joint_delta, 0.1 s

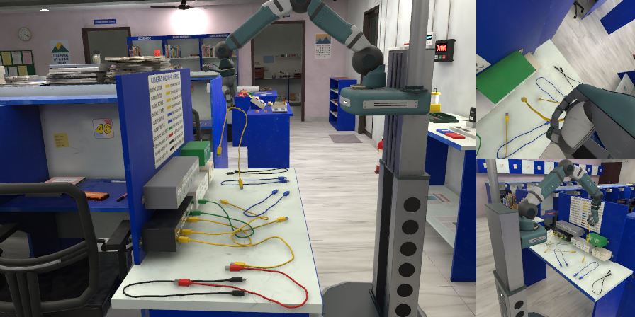R joints 7 41 85 63 80, 595 -29 354, -15 62 -77, -6 -79 -61, 0, tips 17 39 107, 19 51 108, 7 45 63. Torso joints 851. Base. Camera 421 1571 546, 9 -97 -24, -100 -8 -3

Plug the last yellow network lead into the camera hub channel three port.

R499489575441507500t501507496i501494497m500500501 B500500500
